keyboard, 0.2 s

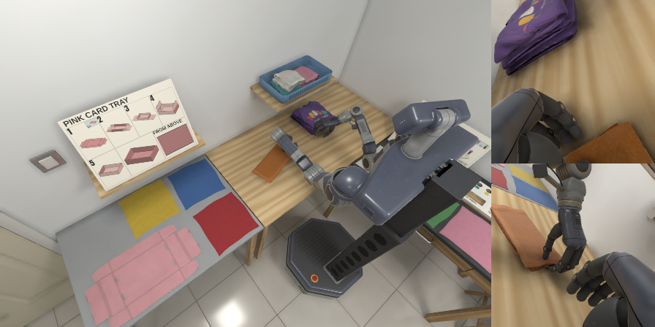R 479 1115 1020, -34 93 -11, -94 -34 -1, 46, tips 15 16 124, 21 77 125, 4 77 125, -13 78 122, -28 80 109. L 276 1203 980, 0 100 -2, -60 -1 -80, 26, tips 15 -26 124, 21 -68 125, 4 -68 125, -13 -67 122, -28 -69 110. Base. Camera 1225, 2 81 58, 100 -2 0

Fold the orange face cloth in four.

L> d1 r2 w1 k2 j1 z10 thumb 0 5 0 index 0 -5 0 middle 0 -5 0 ring 0 -5 0 little 0 -5 0
